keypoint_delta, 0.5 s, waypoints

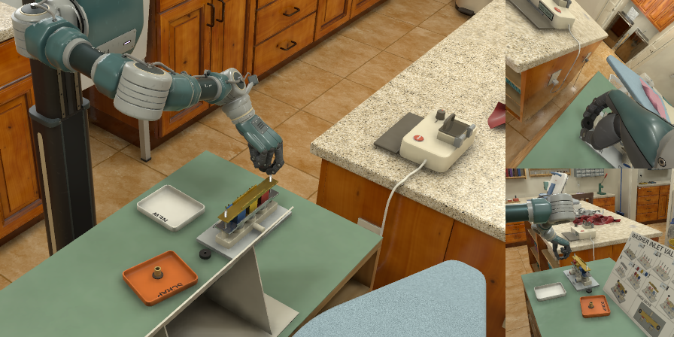R 88 1114 1519, 0 100 1, 88 0 -47, 19, tips 15 29 124, 23 63 125, 7 64 125, -10 40 60, -21 39 55. Base. Camera 2045, 3 59 80, 100 -5 0

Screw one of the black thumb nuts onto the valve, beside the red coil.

R507413458511499486488499516t502514496i499492498m499494498r500501497l500501497 B500500500
